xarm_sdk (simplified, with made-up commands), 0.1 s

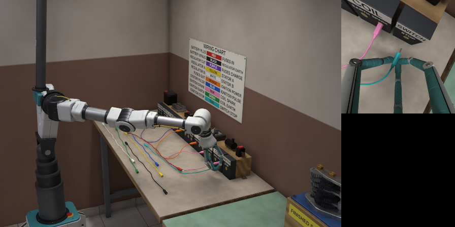R 693 -718 68, 29 -4 -96, -13 -99 0, 5, tips 0 -19 198, 5 1 200, -2 2 198. Base. Camera -322 -2151 997, 44 83 -34, 88 -47 0
arm.set_servo_cartesian([692.8, -718.1, 67.7, 180.0, -16.9, -7.5])
arm.set_gripper_position(23)
arm.move_thumb(0.0, -18.6, 198.1)
arm.move_index(4.7, 1.4, 200.1)
arm.move_middle(-2.4, 1.5, 198.3)
base.move(0.0, 0.0, 0.0)

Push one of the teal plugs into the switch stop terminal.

arm.set_servo_cartesian([693.6, -718.4, 66.8, 179.9, -17.1, -7.5])
arm.set_gripper_position(97)
arm.move_thumb(0.0, -2.2, 192.9)
arm.move_index(-21.3, -11.6, 187.1)
arm.move_middle(18.6, -10.4, 187.3)
